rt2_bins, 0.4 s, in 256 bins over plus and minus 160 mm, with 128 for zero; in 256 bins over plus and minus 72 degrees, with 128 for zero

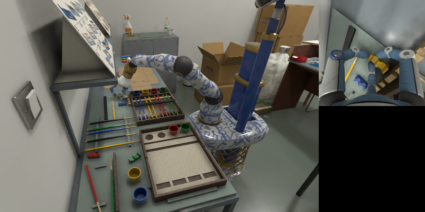R 622 -190 18, 47 0 -88, -88 1 -47, 23, tips 0 -19 132, 17 9 132, -17 9 132. Base. Camera 610 811 569, -21 -81 -54, -97 25 0

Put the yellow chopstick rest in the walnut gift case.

0 128 128 128 128 128 128 249 128 129 127 126 127 126 131 127 126 128 128 128
